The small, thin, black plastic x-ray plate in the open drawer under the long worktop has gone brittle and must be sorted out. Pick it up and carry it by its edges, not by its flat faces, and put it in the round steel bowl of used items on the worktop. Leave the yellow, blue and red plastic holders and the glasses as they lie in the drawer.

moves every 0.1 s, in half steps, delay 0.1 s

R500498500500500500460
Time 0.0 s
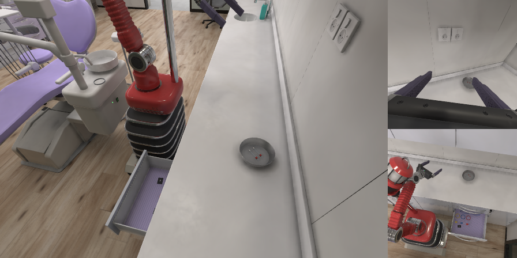C547 R536559458569550448438504422128

R491508493502502502500
R476524480504506504500
R459542467508510503500
R449554458510514505500
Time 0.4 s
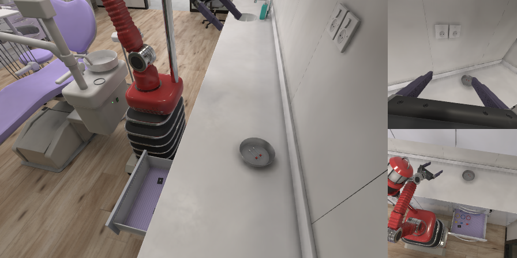C547 R533563455567553447436505424119

R438566449512518505500
R429574443514520505500
R425578440513520507500
R423580438512522505500
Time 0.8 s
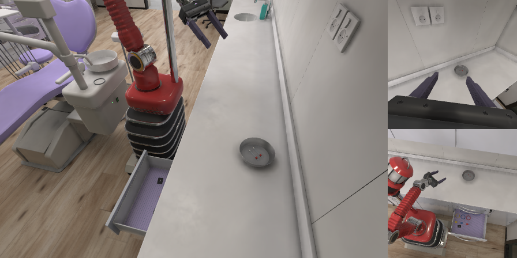C547 R519578444558560445426510433088

R421582438510522503500
R421580438510522503500
R421580438508522503500
R421580440508524503500
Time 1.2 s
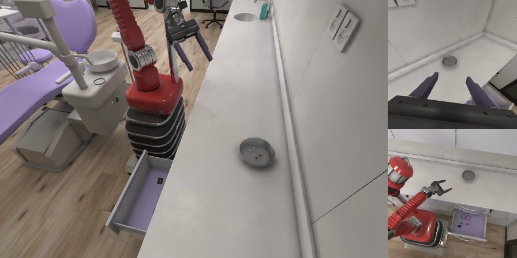C547 R502596431548566442417513446088

R421578440506524502500
R419578440504522502500
R417578442504522502500
R417578442504524500500
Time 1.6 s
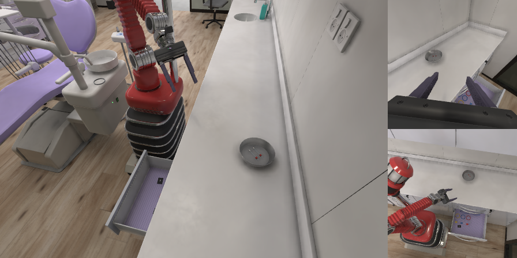C547 R487611420539568439410515459088

R415578442504524500500
R413578443506524500500
R411578445506524500500
R412578447506524500500
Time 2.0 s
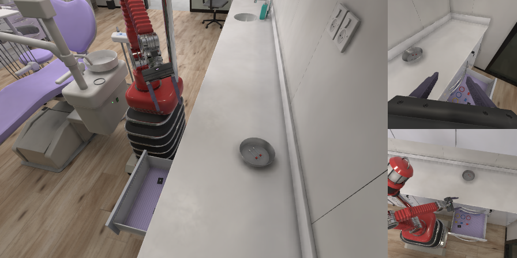C547 R468631406528571436404518478088

R412580449506524500500
R414582453504524500500
R418588456504524500500
R423594462504524500500
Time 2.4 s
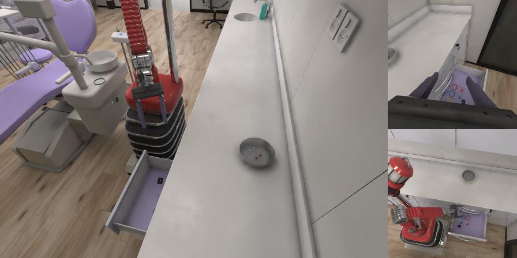C547 R451649396517574435402519496088

R429602467504522502500
R442610476504520502500
R457616487502518502500
R468620499502514504500
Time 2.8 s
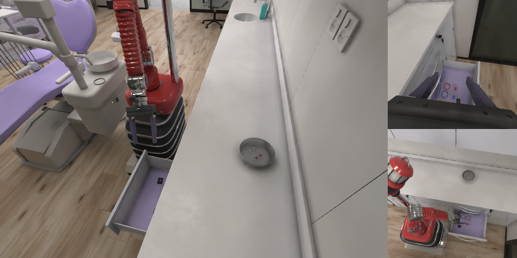C547 R438669391508576436402519511088

R479622510504512504500
R487622519504510506500
R494620529506508506500
R499618534510508505500
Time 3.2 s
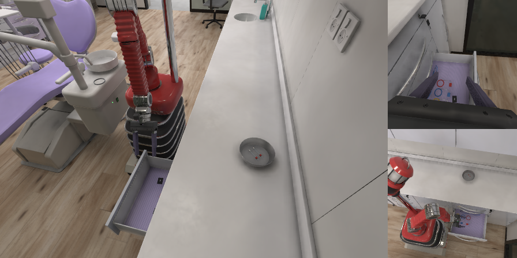C547 R433695393500578438403516520088

R501618542514506505500
R504618548518506505500
R504616550522506504500
R504612550522504504500
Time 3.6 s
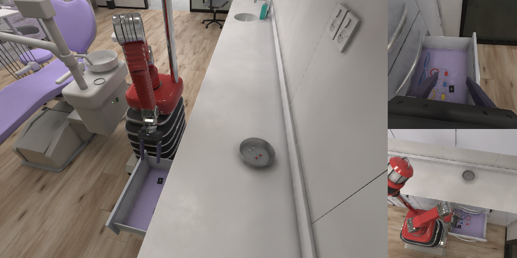C547 R433722401494584446404510527088

R506606548522504502500
R505598544520504502500
R503586536516504501500
R502574528514502501500
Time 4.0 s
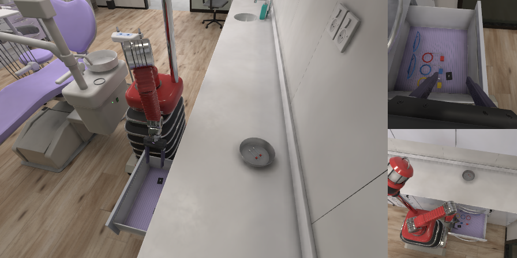C547 R433745411490591460405503531088

R501560516510502499500
R500546506
R498530502502500500500
hold
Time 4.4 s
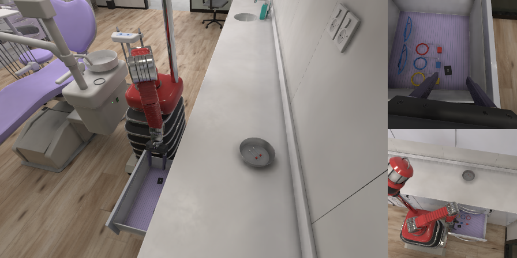C547 R434760415489594467406500533088

R500500500
hold
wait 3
R500496500
hold
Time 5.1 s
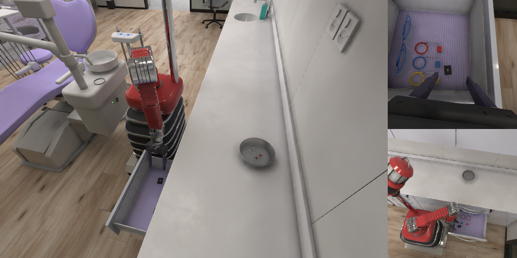C547 R433761415489594468405500533088

hold
hold
R503514490502500500464
R508532477
R508546471506498498500
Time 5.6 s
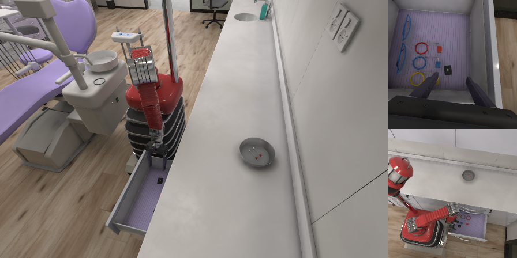C547 R434762414489594468405500532088

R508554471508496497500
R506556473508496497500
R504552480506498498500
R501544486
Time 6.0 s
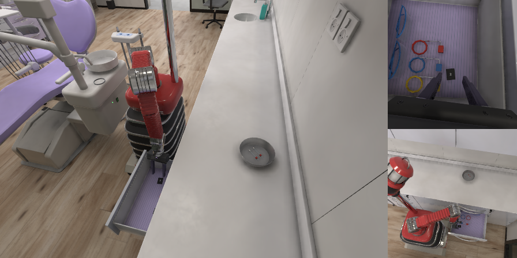C547 R435773409491596472405500531064

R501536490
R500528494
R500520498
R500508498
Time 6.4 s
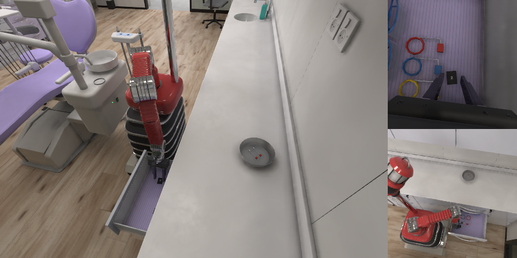C547 R436782406492596474405500530052

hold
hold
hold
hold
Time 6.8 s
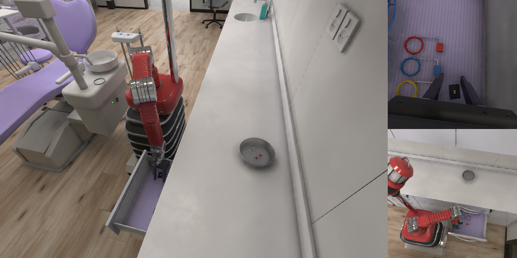C547 R436784406492596474405500530052

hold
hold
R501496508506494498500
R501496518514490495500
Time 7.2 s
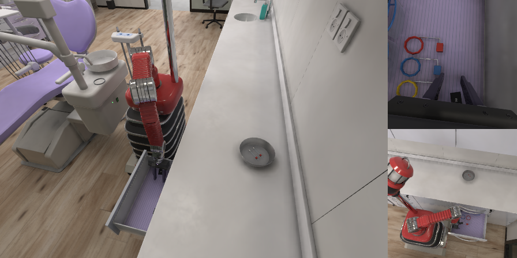C547 R436784406492596474405500530052

R500496524519486492500
R500496528524484494500
R500500528524484496500
R500504526522484496500
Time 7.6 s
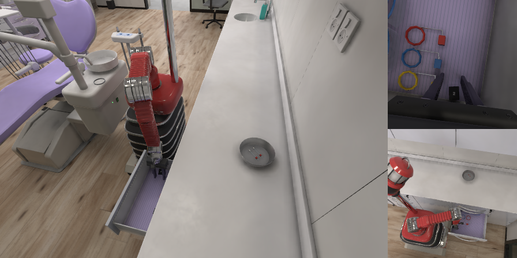C547 R436784411498599486402501521052

R498504522518488499500
R497502516512492499500
R501500508506496500500
hold
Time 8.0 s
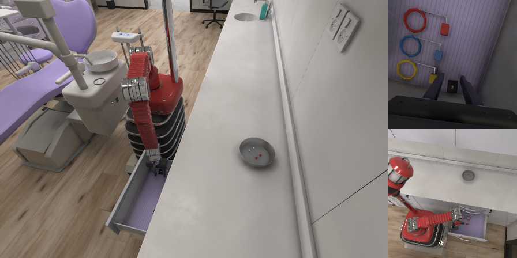C547 R436785415500600499401500512052

hold
hold
R497500510506494502500
R495502518510488501500
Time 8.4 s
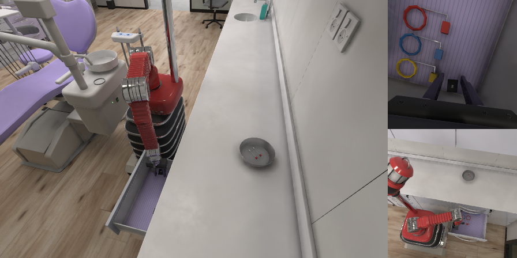C547 R436785416500600501401500511052

R497506514
R500508506502496500500
R500510502
R500510500
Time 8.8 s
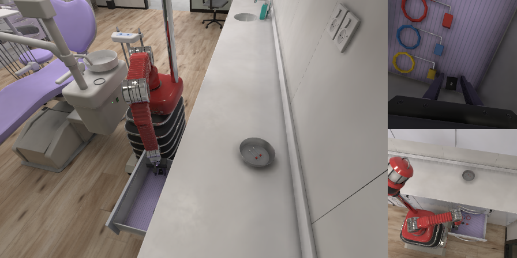C547 R435787418499600505400499505052

hold
hold
R500500500500502500479
R500498500
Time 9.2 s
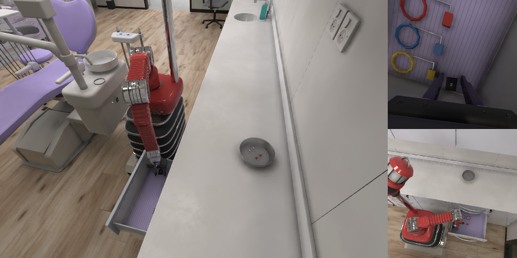C547 R435788418499600505400499505052

hold
hold
hold
hold
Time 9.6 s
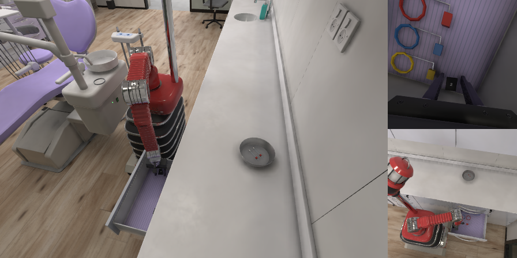C547 R435788418499600505400499506052

hold
R502494500
R502482498
R501468492
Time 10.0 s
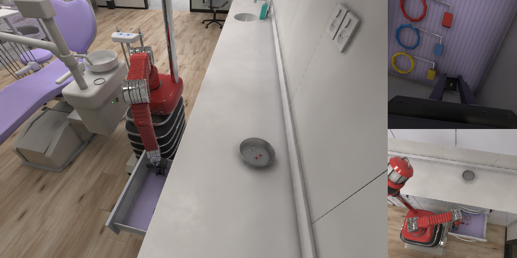C547 R435787418499600505400499506035

R501454484494500498500
R502446478490500499500
R502448480490500499500
R503456484492500499500
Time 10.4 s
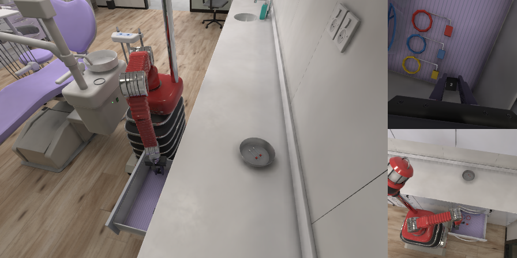C547 R435779415500600501400500506034

R501474492
hold
R500498500
hold
R500494498
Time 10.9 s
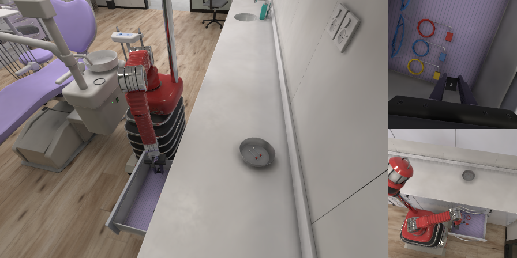C547 R436773413501600497400501506034

R501472492498502500500
R503446484494504500500
R504424476488504497500
R508408469480502496500
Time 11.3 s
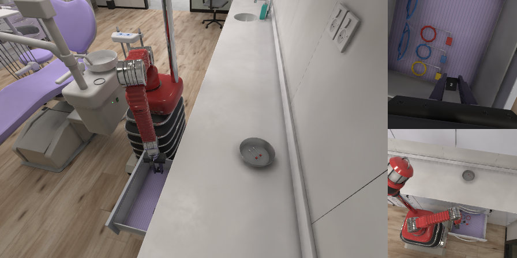C547 R436766410501600494400501507034

R511394465473500494500
R515384463469496494500
R517380465469494492500
R520378468471494492500
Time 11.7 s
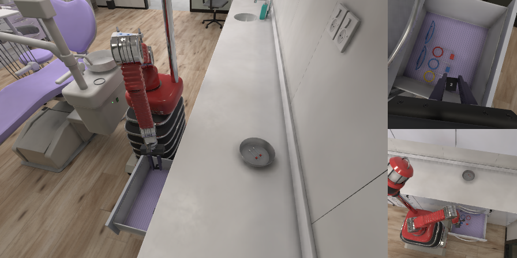C547 R438746403505597476400506506034

R520378470475494494500
R518378473478492496500
R518378475482492495500
R518378476486492497500
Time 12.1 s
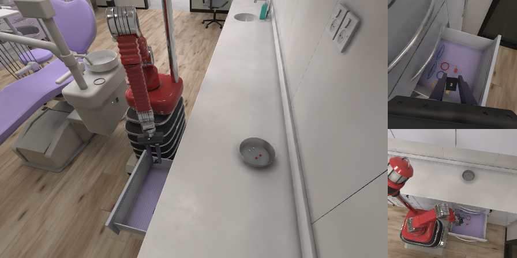C547 R443717396511590457401512499034

R517380481488494499500
R519380480490494501500
R523380482492492503500
R527380482492492503500
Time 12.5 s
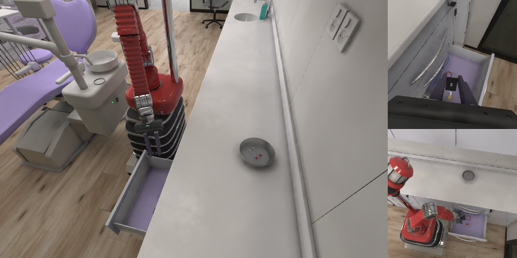C547 R447691391514585450401512492034

R535382483492492503500
R545388482494492504500
R557394481494492504500
R569402483496492502500
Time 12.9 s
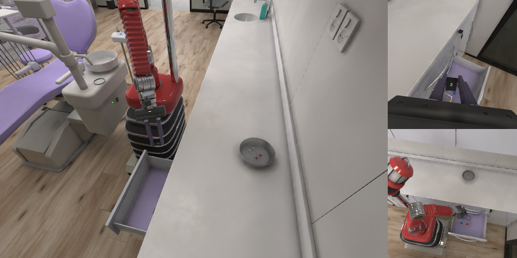C547 R453669388514583447401509487034

R583414481498490502500
R597428478500486502500
R607446478502486502500
R613460477504486502500
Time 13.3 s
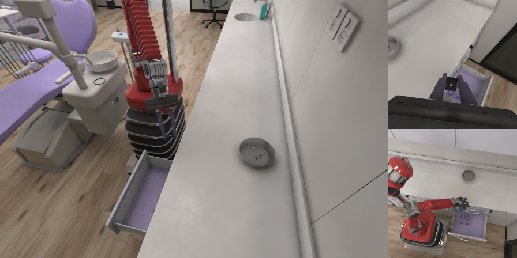C547 R473648383517583447403505478034

R617472477504486504500
R619482479506486506500
R619490481506488506500
R617494481508488505500
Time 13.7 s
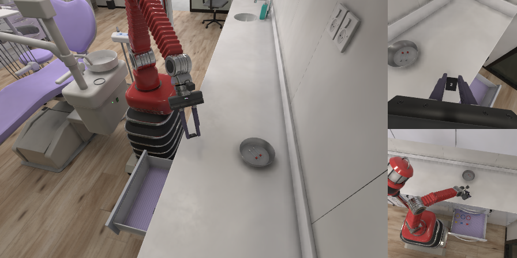C547 R499643378518586452405502469034

R617496481511490507500
R617498483513494509500
R617500487513498509500
R613500487515500507500
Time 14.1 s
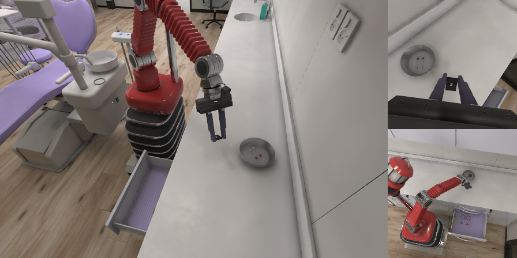C547 R521643374515590460407500464034

R604502490515500507500
R596502492514500505500
R586504497514502505500
R574506498516502505500
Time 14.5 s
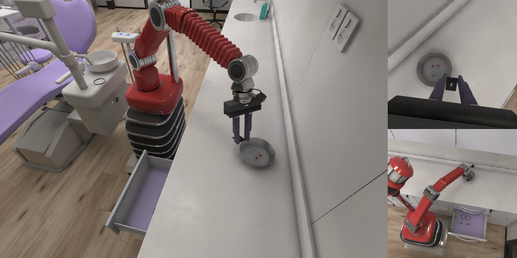C547 R546644372509596472407498464034

R562508503514500503500
R551510506512498501500
R539512509510498501500
R531518510508498501500
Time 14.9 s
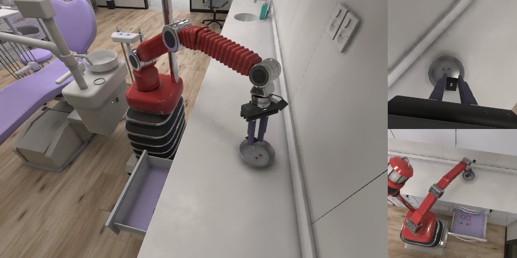C547 R559647373506598482407499464034

R523520508506498502500
R514522505506498502500
R506516502
hold
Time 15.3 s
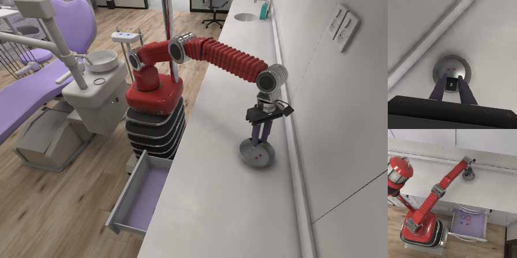C547 R563651375505599487407500462034

hold
R505508492
R509522483
R509534481
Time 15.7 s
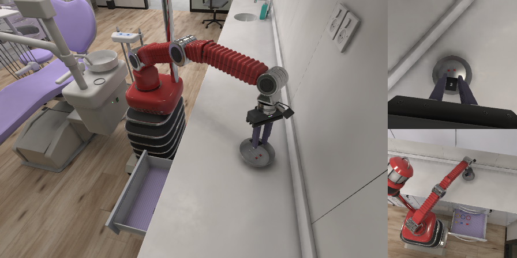C547 R564653374505599488407500462034

R509536483
R507534487
R505528492
R504520496
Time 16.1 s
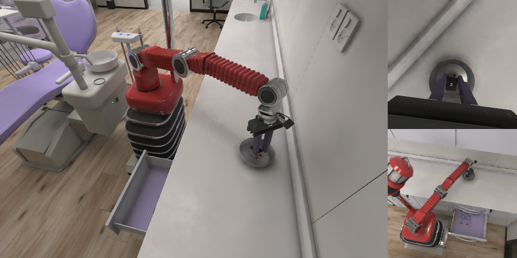C547 R565661371505599488407500462034

R502516498
R500506500
hold
R500496500
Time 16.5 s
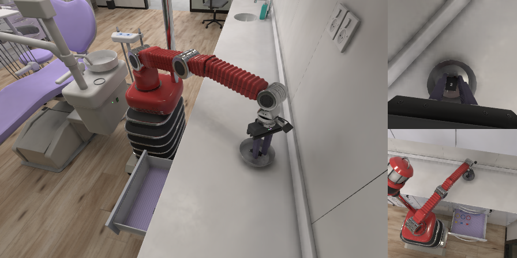C547 R565664370505599487407500462034

hold
hold
R500498502500500500522
hold
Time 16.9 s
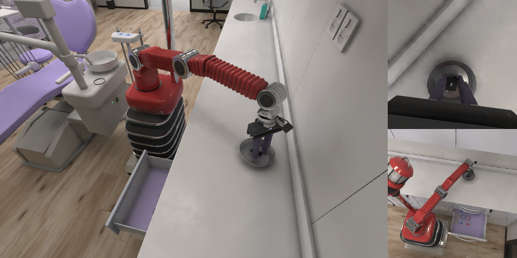C547 R565664370505599487407500462034

hold
hold
hold
hold
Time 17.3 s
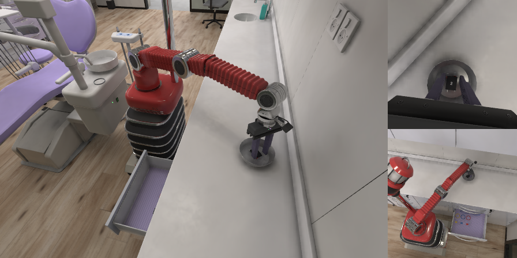C547 R565664370505599487407500462048

hold
hold
R500494500
R498478502
R498460504
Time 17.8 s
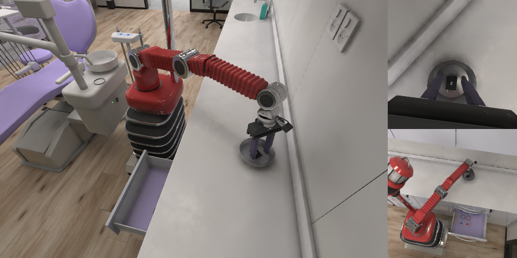C547 R565664370505599487407500462056

R498444506494500498500
R497440510490500497500
R495432512485500493500
R495440508481500491500
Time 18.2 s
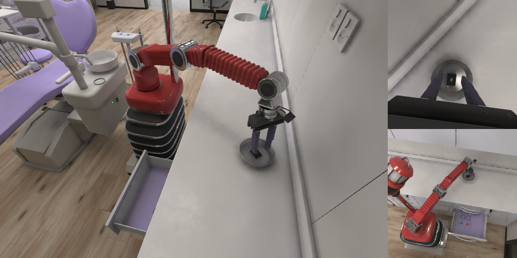C547 R565654371506598484407500462056

R497438510477500490500
R495438514477500492500
R493436517479500492500
R493444515486500495500
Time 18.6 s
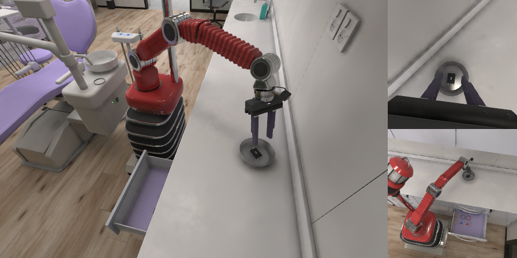C547 R564643373512595471407500463056

R495458512494500498500
R497478508
hold
hold
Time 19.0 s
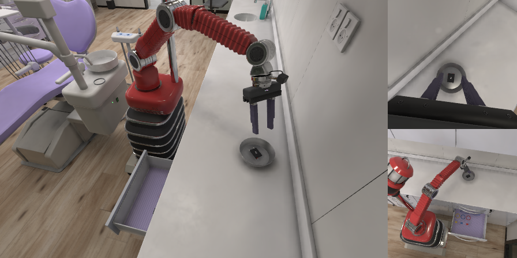C547 R563632376515591462407500462056

hold
hold
hold
hold
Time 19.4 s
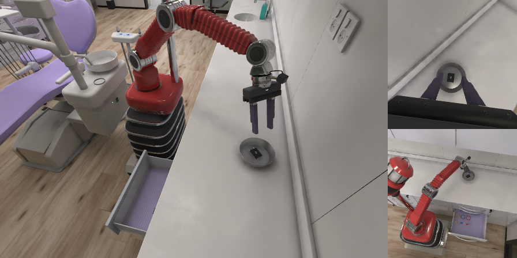C547 R563633376515592463407500462056

hold
hold
hold
hold
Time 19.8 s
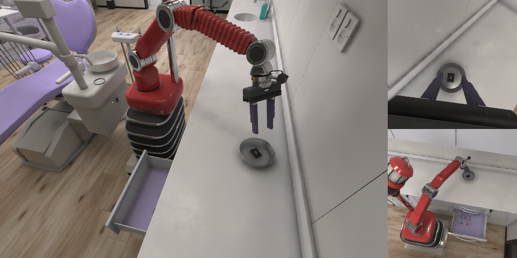C547 R563633376515592463407500463056

done
